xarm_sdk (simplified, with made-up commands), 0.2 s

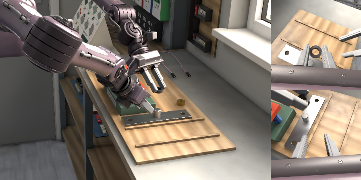R 457 -197 105, 60 32 -73, 47 -88 0, 38. L 523 -137 140, 28 -69 -67, -93 -37 0, 26. Base. Camera 60 -1318 698, 28 87 -41, 95 -30 3
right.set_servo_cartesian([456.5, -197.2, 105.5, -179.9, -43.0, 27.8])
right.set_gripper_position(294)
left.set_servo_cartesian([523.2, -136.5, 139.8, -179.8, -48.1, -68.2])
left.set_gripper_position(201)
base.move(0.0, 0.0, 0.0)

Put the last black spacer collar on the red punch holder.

right.set_servo_cartesian([486.0, -164.9, 96.6, -180.0, -43.2, 27.8])
left.set_servo_cartesian([515.6, -86.7, 159.9, -179.9, -48.0, -65.2])
left.set_gripper_position(0)
base.move(0.1, -0.1, 0.0)
